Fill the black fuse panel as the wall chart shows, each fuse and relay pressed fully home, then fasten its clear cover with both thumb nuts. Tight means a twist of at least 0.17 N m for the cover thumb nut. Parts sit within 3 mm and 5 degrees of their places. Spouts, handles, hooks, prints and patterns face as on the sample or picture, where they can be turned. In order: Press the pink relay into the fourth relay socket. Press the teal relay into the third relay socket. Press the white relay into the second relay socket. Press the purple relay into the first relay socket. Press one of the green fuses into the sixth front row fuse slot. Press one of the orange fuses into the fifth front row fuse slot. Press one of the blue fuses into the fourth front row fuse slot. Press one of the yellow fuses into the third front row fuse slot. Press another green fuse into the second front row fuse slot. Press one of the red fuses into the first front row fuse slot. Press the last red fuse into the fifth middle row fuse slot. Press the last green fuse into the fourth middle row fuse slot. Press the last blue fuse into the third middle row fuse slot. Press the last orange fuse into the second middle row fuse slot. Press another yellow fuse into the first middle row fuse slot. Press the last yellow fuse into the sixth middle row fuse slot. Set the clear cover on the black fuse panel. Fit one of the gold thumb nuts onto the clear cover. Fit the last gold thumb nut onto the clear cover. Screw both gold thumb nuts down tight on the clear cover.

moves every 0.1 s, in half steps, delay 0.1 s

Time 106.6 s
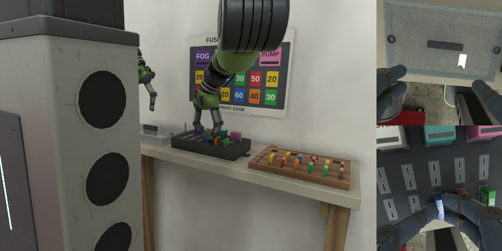C513 R520552446510599493582488443002t500492643i512510646m488511646e527480355 L458534485501600504583501445080t500549645i512452647m488452647e434480407

R501502496t500515492i500487494m500487494
R501500496t500501500i500499500m500499500
Rt500499500i500501500m500501500
R501498496t500498500i500502500m500502500
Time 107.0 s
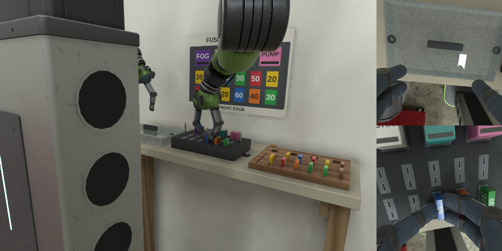C513 R520552446510599493582488443004t500490644i512511646m488512646e527480355 L458533485501600504583501445080t500550645i512452647m488452647e434480406

R503486496m500502500
R507472495i500501500
R523460486502494500500
R539456474502486500500
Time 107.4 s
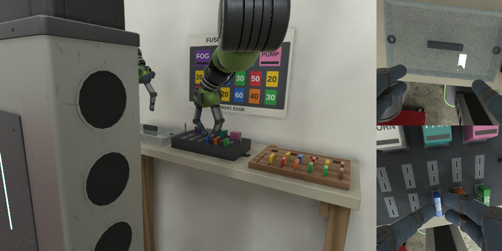C513 R521549446510599493582488444008t500488644i512513646m488514646e527480354 L458534485501600504583501445080t500549645i512452647m488452647e434480406

R553460465506466499500t500498501i500502500m500501500
R559468462511446498500t500497501
R562478458519428495500t500496501i500502500m500501500
R564484458528416491500t500497501
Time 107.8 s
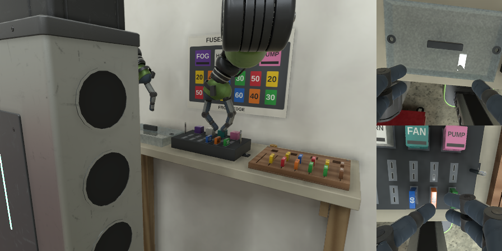C513 R530543440511599500592490462011t500486644i512514646m488515646e527480349 L459533485501600504583501445080t500550645i512452647m488452647e434480406

R564488458531410485500
R562490460530406479500
R560492460525406472500
R560494460520406467500
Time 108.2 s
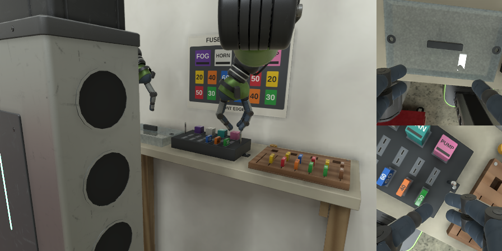C513 R541541434513596524598483512014t500484645i512515646m488515646e526480341 L459533485501600504583501445080t500550645i512452647m488452647e434480406

R560496462510406463500
R559498464503408462500
R559498464495408459500
R561500464489408457500
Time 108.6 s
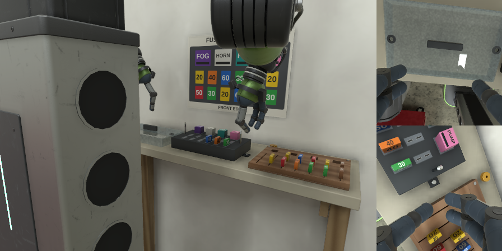C513 R551540428515591539572463559014t500484645i512515646m488515646e524480337 L459533485501600504583501445080t500549645i512452647m488452647e434480406

R561500464483408456500
R561500464479410458500
R561502464475410457500
R563504464473412459500
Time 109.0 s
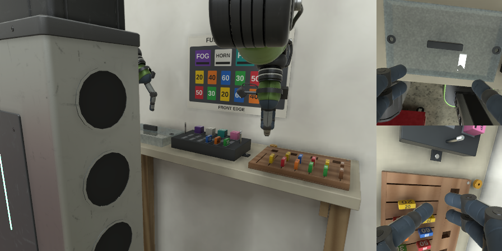C513 R562540422516591539521458588014t500484645i512515646m488515646e523480336 L459533485501600504583501445080t500550645i512452647m488452647e434480406

R565506465468410462500
R567506465465410467500
R567508465459410477500
R569510465454412486500
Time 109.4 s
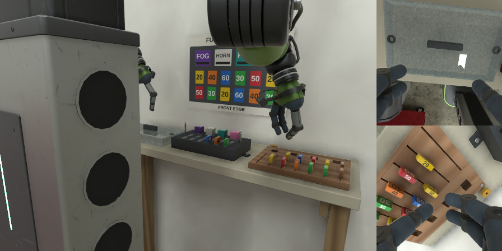C513 R573541416516594531465476591014t500484645i512515646m488515646e523480336 L459533485501600504583501445080t500550645i512452647m488452647e434480406

R571514466452416496500
R573518466454422506500
R573524464461436512500
R572532462471450513500
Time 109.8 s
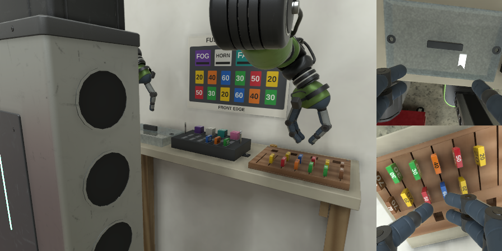C513 R583544410508599513429497570014t500484645i512515646m488515646e524480341 L459533485501600504583501445080t500549645i512452647m488452647e434480406

R563544464482468509500
R550554468
R530552479
R514544488
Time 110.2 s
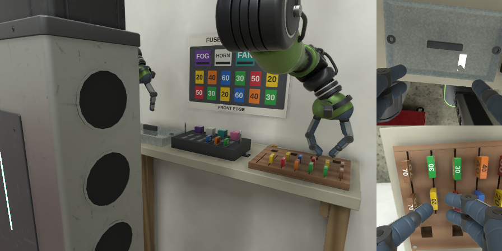C513 R595552404499600500414500552014t500484645i512515646m488515646e528480346 L459533485501600504583501445080t500550645i512452647m488452647e434480406

R505526497
hold
hold
hold
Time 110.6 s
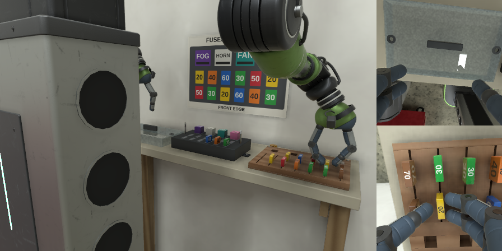C513 R597557403500600500414500552014t500484645i512515646m488515646e529480347 L459533485501600504583501445080t500550645i512452647m488452647e434480406

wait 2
R496500499t500504500i500495500m500495500
hold
R496502499t500504500i500495500m500495500
R498498500t500504500i500495500m500495500
R498486500t500501500i500499500m500499500
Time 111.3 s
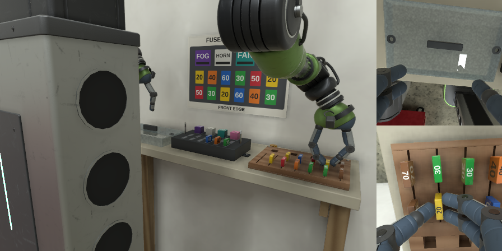C513 R596557403500600500414500552007t500487645i512511647m488511647e529480347 L459533485501600504583501445080t500550645i512452647m488452647e434480406

R498470500t500512494i500490495m500491495
R487450506t500524486i500481490m500481490
R471436513502504498500t500531480i500475486m500475486
R453436522512520492500
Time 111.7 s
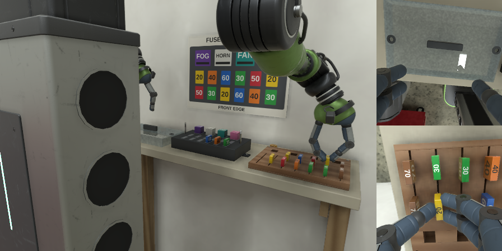C513 R596553403500600500414500552003t500489644i512510646m488510646e528480346 L459533485501600504583501445080t500549645i512452647m488452647e434480406

R442444528520536487500t500528482
R434458531533556484500
R431464533545570486500t500527483
R429472532550580493500
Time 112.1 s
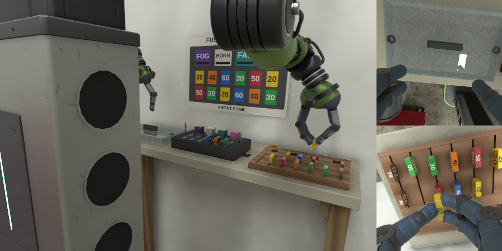C513 R587543409508599510425499566002t500491643i512510646m488510646e525480341 L459533485501600504583501445080t500549645i512452647m488452647e434480406

R429476532552586503500
R429480534548588517500
R429484536544590528500
R431486537538590537500
